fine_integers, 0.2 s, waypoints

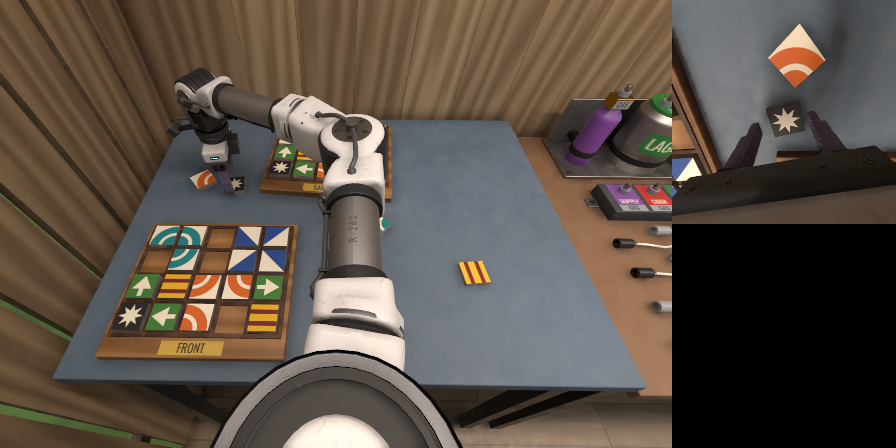R 824 260 40, 1 0 -100, 99 15 1, 64. Base. Head 0 52. Camera 245 0 595, 62 0 -79, 0 -100 0
82439,26000,4045,20466,23768,115,6414,0,0,0,14,9070

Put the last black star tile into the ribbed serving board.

82940,25648,3408,20297,23862,159,6414,20,7,0,9,9080
